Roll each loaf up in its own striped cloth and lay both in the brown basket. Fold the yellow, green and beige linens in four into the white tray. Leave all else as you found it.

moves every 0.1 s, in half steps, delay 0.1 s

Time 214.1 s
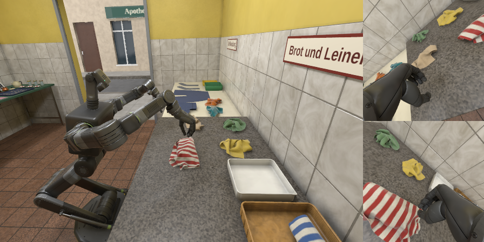C524 R505611456498600500600502501005t515534625i521554626m504555625r488555621l473557610e432578394 L465620565500600500400500497032t515477624i521430625m504430625r488429622l472427609e399601625

R501506508t500485500i500520500m500519500r500515500l500515500 L528488499497514492500
R501506510t500482500i500519500m500514500r500517501l500515500 L538486498497520490500
R501508512t500482500i500518500m500516500r500518501l499520500 L543486497497522488500
R503508512t500482500i500518500m500518500r500521500l500520499 L543486495497522488500
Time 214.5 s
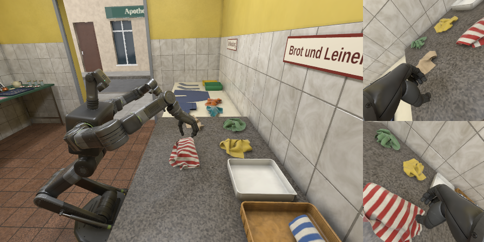C524 R505613458498600500600502501048t515515625i521579626m504577625r488575622l472579610e433578396 L473618564507600498401507510032t515477624i521430625m504430625r488429622l472427609e399602625

R503508512t500482500i500518500m500520500r500518501l500517496 L543488495497522488500
R501508510500500498500t500484500i500518500m500520500r500518499l500514494 L543490493497522488500
R501508510t500486499i500510500m500515500r500516499l500511495 L543492493495522487500
R501508512i500506499r500511499l499509496 L543492491495522487500
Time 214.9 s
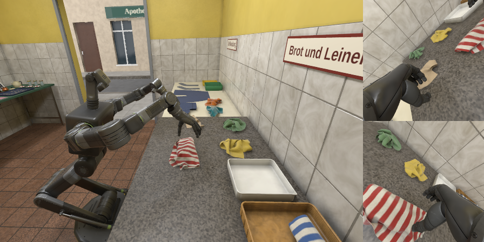C524 R506615461499600500600501501093t515493625i521601625m504601626r488599622l472599605e434579397 L483616563514599494405515526032t515477624i521430625m504430625r488429622l472427609e402604624

R503508512i500503499r500506500 L545494491497522488500
R503510512 L545496489497520488500
R503508512 L543496489495520487500
R501508512 L544498487495522487500e517506490
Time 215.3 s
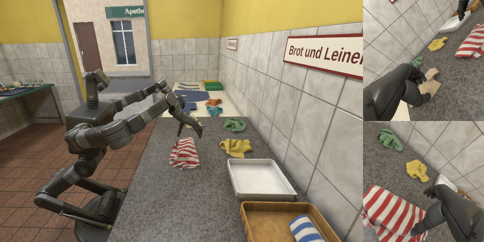C524 R507617464499600500600501501096t515490624i521604625m504604626r488605622l472603603e436580400 L493615561521597488412524540032t515477624i521430625m504430625r488429622l472427609e406606622

R501508512 L544498487497522488500
R501508510 L544498487497522490500
R501510510 L544500485495522491500
R501510512500502498500 L546504483493522491500
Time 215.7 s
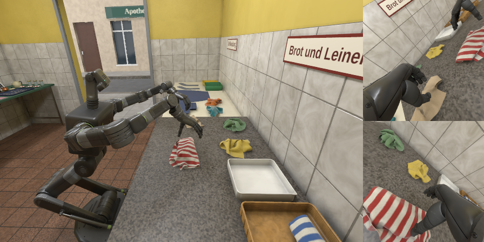C524 R508619467499600500600501501096t515490624i521604624m504604626r488605622l472603603e437580401 L503616558526595482422532553032t515477624i521430625m504430625r488429622l472427609e411607618

R501508512 L546508481493524493500
R501506512 L545512477495524493500
R503508510 L545518473495522493500
R503508510 L545522471495522493500
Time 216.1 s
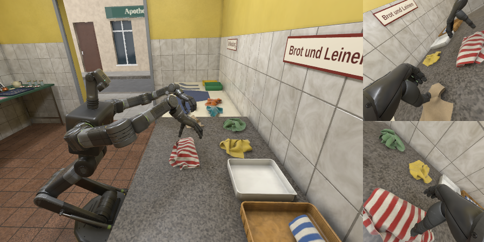C524 R508622469500600500600500500096t515490624i521604624m504604626r488605622l472603603e439581404 L514619554526593473434538564032t515477624i521430625m504430625r488429622l472427609e420612612

R501508512 L546526469493524493500
R501508512 L546528467493524493500
R501508510 L544528469495522493500
R501506508 L539528470497520494500
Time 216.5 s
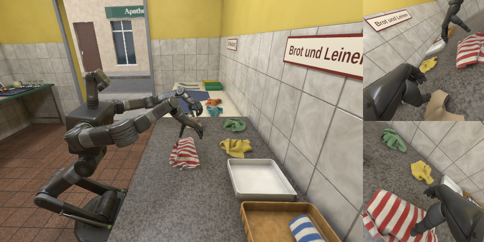C524 R509624472500600500600500500096t515490624i521604624m504604626r488605622l472603603e440582406 L524625547524590463447544573032t515477624i521430625m504430625r488429622l472427609e430616600

R501504508 L531522475497514494500
R499502506 L522516480496510496500
R498500504 L511508487498506498500
L503500494
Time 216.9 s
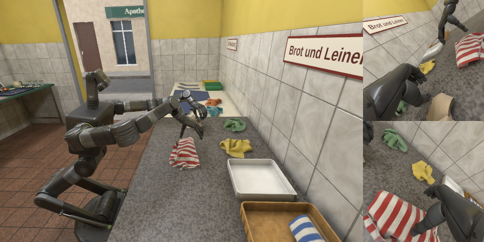C524 R510625474500600500600500500096t515490624i521604624m504604626r488605622l472603603e441582407 L530629543524588459455547576032t515477624i521430625m504430625r488429622l472427609e436617591

hold
L498496500
hold
Ri500499500m500499499r500499500
R492498497500500496500t500498500i500501500m500502500r500502500l500502499
R484498498501500492500i500502500m500502500
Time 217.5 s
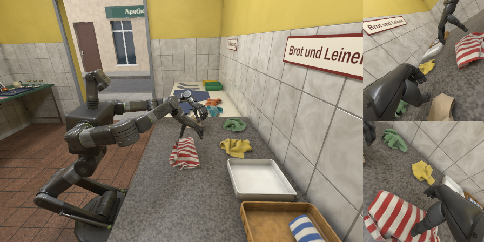C524 R510625474500600500600500500096t515490624i521604625m504604625r488605622l472603603e440582406 L530629543524588459455547576032t515477624i521430625m504430625r488429622l472427609e436617591

R474500499500500486500
R468502498500500482500
R468504498500502480500
R470506497500502480500
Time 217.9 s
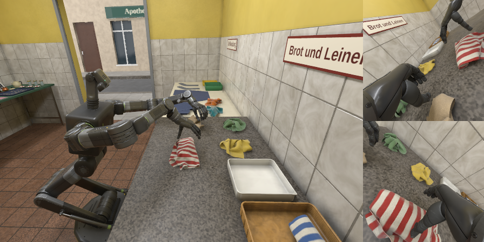C524 R505626474511599500599489500096t515488623i521604625m504606626r488607622l472605602e438582401 L530629543524588459455547576032t515477624i521430625m504430625r488429622l472427609e436617591

R474508499500500480500
R476510499500500480500
R478518500498502482500
R482524498498502482500
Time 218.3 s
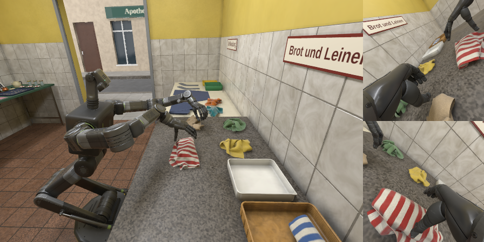C524 R500628473526596500596474499096t515488623i521604625m504606626r488607622l472605602e437584398 L530629543524588459455547576032t515477624i521430625m504430625r488429622l472427609e436617591

R486536498500500484500
R488548499502500486500
R498548498501500494500
R510538497500500502500
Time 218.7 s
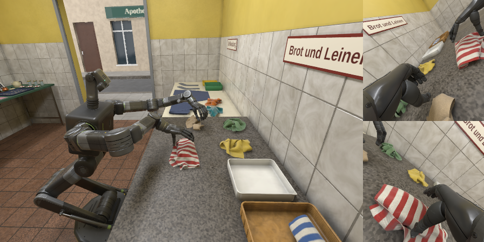C524 R498637473537593500593463499096t515488623i521604625m504606626r488607622l472605602e438589397 L530629543524588459455547576032t515477624i521430625m504430625r488429622l472427609e436617591

R525524497499500510500
R534514498500500516500e508498515
R534508498502500518500e508492517
R526508499502500520500
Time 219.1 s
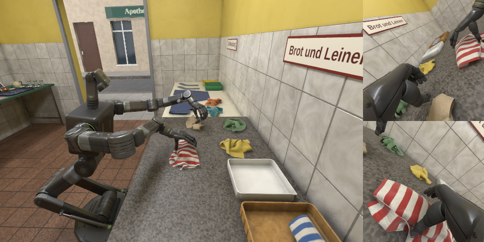C524 R504642473529596500596471499096t515488623i521604625m504606626r488607622l472605602e439590399 L530629542524588459455547576032t515477624i521430625m504430625r488429622l472427609e436617591

R520508500500500520500
R516504500500500520500
R512506499500500518500
R508506499500500516500
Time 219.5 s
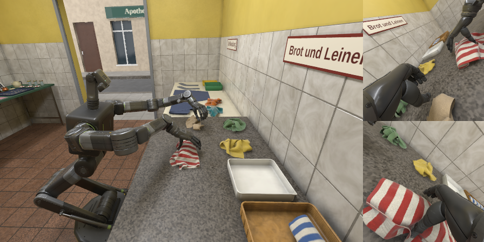C524 R508644473514599500599486499096t515488623i521604625m504606626r488607622l472605602e441589403 L530629543524588459455547576032t515477624i521430625m504430625r488429622l472427609e436617591

R506504499500500514500
R502500498501500510500
hold
R498498500t501500500
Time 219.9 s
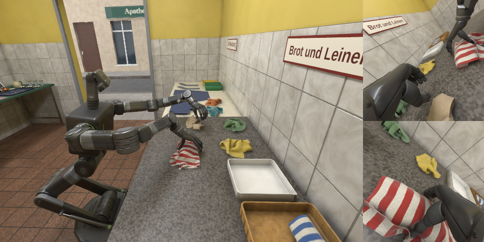C524 R509645473504600500600496499096t515488623i521604625m504606626r488607622l472605602e442589404 L530629543524588459455547576032t515477624i521430625m504430625r488429622l472427609e436617591

R498498500500500500500
hold
Rt500505502i500499501m500499500r500499500l500499501
R500498500t500509502i500495501m500495500r500495500l500496502
R502498498
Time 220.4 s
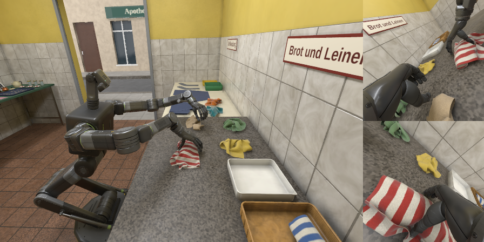C524 R509645473504600500600496499096t516492624i521602625m504604625r488605622l472603603e442590405 L530629543524588459455547576032t515477624i521430625m504430625r488429622l472427609e436617591

R504498498i500494500m500496500r500495500
R506498499t499504500m500496500r500495500
R506498501t499504500i500496500m500495500r500495500
R506498499t500505500i500496500r500495500l500504498
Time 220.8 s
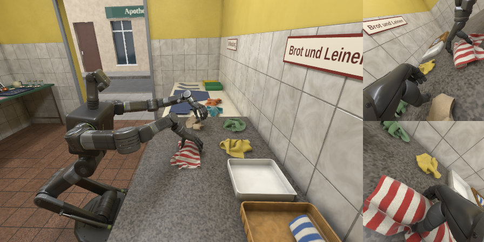C524 R511645473504600500600496499084t515498625i521596625m504598625r488598622l472601604e442590405 L530629543524588459455547576032t515477624i521430625m504430625r488429622l472427609e436617591

Rt500504500i500495500m500495500r500495500
Rt500505500m500495500r500495500
Rt500505500i500496500m500495500r500495500
Rt500505500i500495500m500495500r500495500
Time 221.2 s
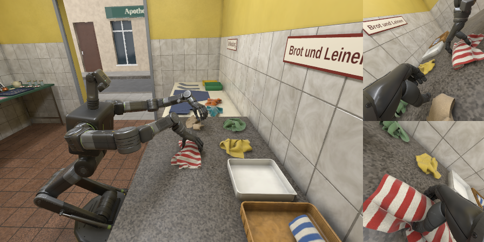C524 R511646473504600500600496499074t515503624i521590625m504592625r488592622l472605602e442590405 L530629543524588459455547576032t515477624i521430625m504430625r488429622l472427609e436617591

Rt500505500m500495500r500495500
Rt500505500i500495500m500495500r500495500
Ri500495500m500495500r500495500
Rt500505500m500495500r500495500
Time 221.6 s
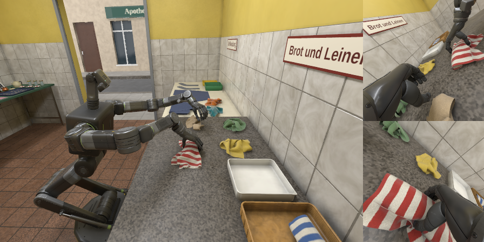C524 R511646473504600500600496499066t515506624i521586625m504586625r488586622l472605602e442590405 L530629543524588459455547576032t515477624i521430625m504430625r488429622l472427609e436617591

R498496500i500495500m500495500r500495500
Rm500495500r500495500
Rt500500501m500495500r500495500
Rt500501500m500495500r500495500
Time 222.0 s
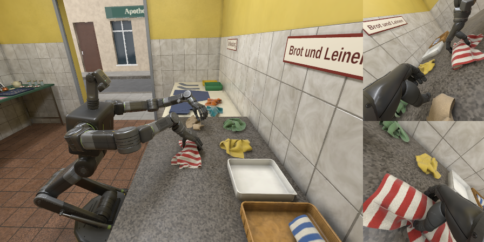C524 R511645473504600500600496499063t515505624i521585625m504581626r488580622l472605602e442590405 L530629543524588459455547576032t515477624i521430625m504430625r488429622l472427609e436617591

Rt501500500i500495500m500495500r500495500
Rt500499500i500495500m500494500r500495500
Rr500495500
Ri500495500m500494499r500495500
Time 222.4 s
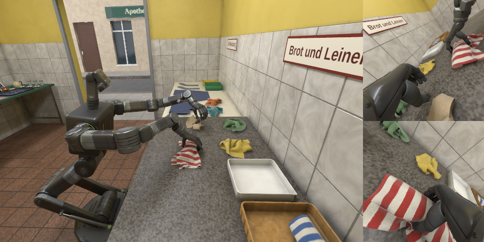C524 R511645473504600500600496499064t515500624i521581626m504577626r488574622l472605602e442590405 L530629543524588459455547576032t515477624i521430625m504430625r488429622l472427609e436617591

Rt500501500i500495500m500494499r500495500
Ri500495500m500494499r500495500
Ri500495500m500494500r500494500
Ri500495500m500494500r500494500
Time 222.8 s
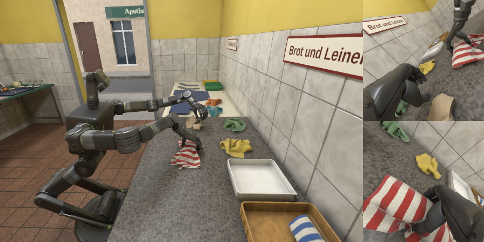C524 R511645473504600500600496499064t515497624i521578626m504574626r488569622l472605602e442590405 L530629543524588459455547576032t515477624i521430625m504430625r488429622l472427609e436617591

Rt500503501i500494500r500494499
Rm500497499r500493499
Rt499503501i500493500m500498499r500498499
Rt499504501i500492499
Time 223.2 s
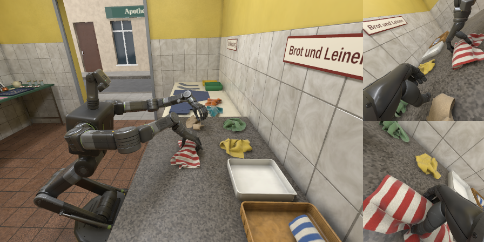C524 R511645473504600500600496499065t516493624i521576626m504572626r487566622l472605602e442590405 L530629543524588459455547576032t515477624i521430625m504430625r488429622l472427609e436617591

Rt499504501
Rt500509502i500495499m500497499
Rt500514502i500493499m500496499r500498499
Rt500519502i500491498m500495499l500499500
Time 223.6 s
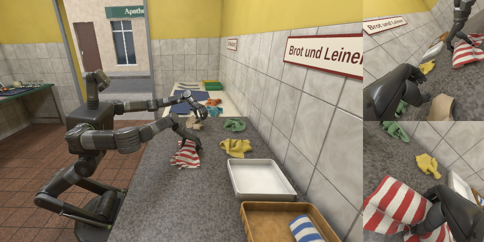C524 R511645473504600500600496499065t515493624i521575626m504571626r488567622l472605602e442590405 L530629543524588459455547576032t515477624i521430625m504430625r488429622l472427609e436617591

hold
hold
Rr500498500
Rl501484507
Rl501483507
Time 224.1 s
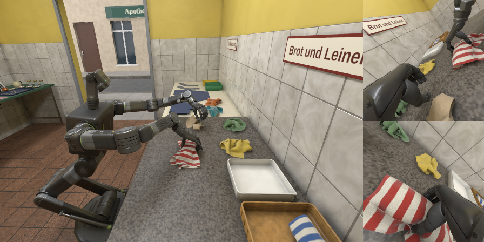C524 R511645473504600500600496499064t515495624i521576626m504572626r487567622l472603602e442590405 L530629543524588459455547576032t515477624i521430625m504430625r488429622l472427609e436617591

hold
Rr500497499
Rl500498501
hold
hold
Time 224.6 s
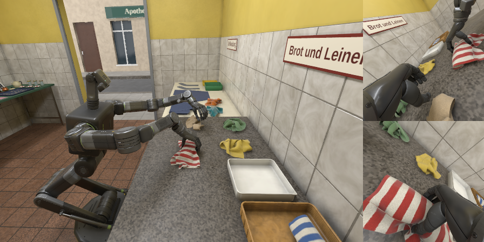C524 R511645473504600500600496499064t515495624i521576626m504572626r487567622l473586610e442590405 L530629543524588459455547576032t515477624i521430625m504430625r488429622l472427609e436617591

Rl500501500
R498500500
hold
hold
R498492500
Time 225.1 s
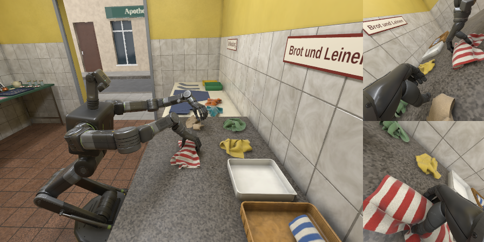C524 R511645473504600500600496499064t515495624i521576626m504572626r487567622l472588610e442590406 L530629543524588459455547576032t515477624i521430625m504430625r488429622l472427609e436617591

R498484500
R498474500
R498466500
R498464500
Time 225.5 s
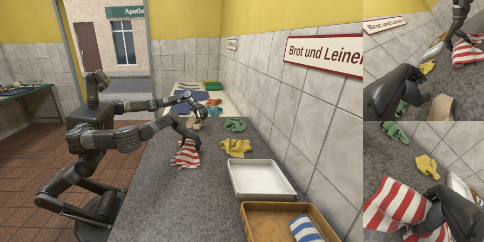C524 R511641473504600500600496499064t515495624i521576626m504572626r487567622l472588610e442588406 L530629543524588459455547576032t515477624i521430625m504430625r488429622l472427609e436617591

R498466500
R498472500
R498480500
hold
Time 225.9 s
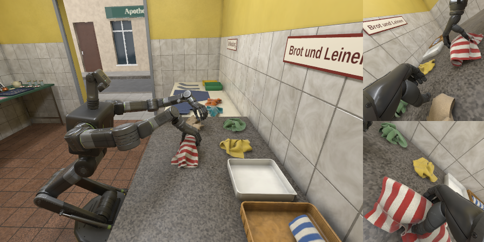C524 R511636473504600500600496499064t515495624i521576626m504572626r487567622l472588610e441586406 L530629543524588459455547576032t515477624i521430625m504430625r488429622l472427609e436617591

R498494498
hold
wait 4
R500490498500500498500
R504482496501500494500
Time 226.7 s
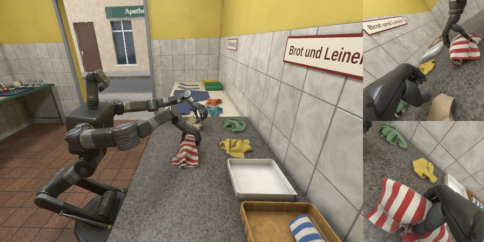C524 R511635473505600500600495499064t515495624i521576626m504572626r487567622l472588610e441585406 L530629543524588459455547576032t515477624i521430625m504430625r488429622l472427609e436617591

R509472495499500490500
R511466495500500486500
R513464493500500486500
R513466493500500486500
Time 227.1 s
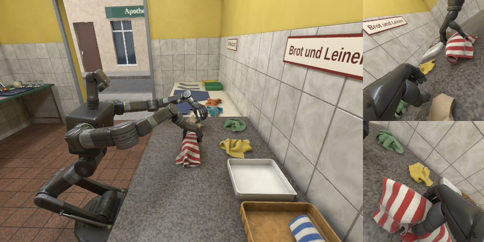C524 R514629472513599500599487499064t515495624i521576626m504572626r487567622l472588610e440584405 L530629543524588459455547576032t515477624i521430625m504430625r488429622l472427609e436617591

R515466494500500486500
R513466495500500486500
R511472495501500490500
R506480497501500492500
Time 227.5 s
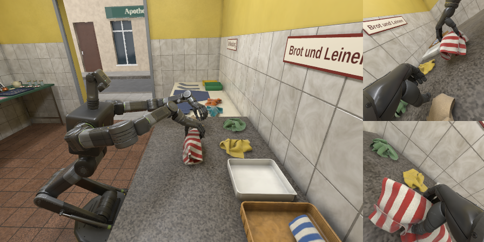C524 R518623471522597500597478499064t515495624i521576626m504572626r487567622l472588610e439582404 L530629543524588459455547576032t515477624i521430625m504430625r488429622l472427609e436617591

hold
R498494500
hold
hold
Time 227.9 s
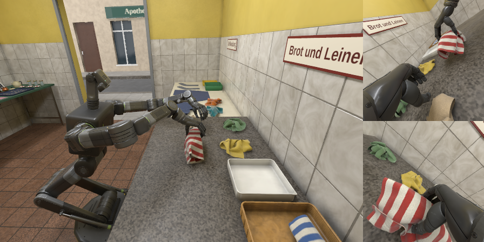C524 R519622471524597500597476499064t515495624i521576626m504572626r487567622l472588610e439582404 L530629543524588459455547576032t515477624i521430625m504430625r488429622l472427609e436617591

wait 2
R498508500500498502500
R498522498500494502500
R498536498500490502500
R500542498500488504500
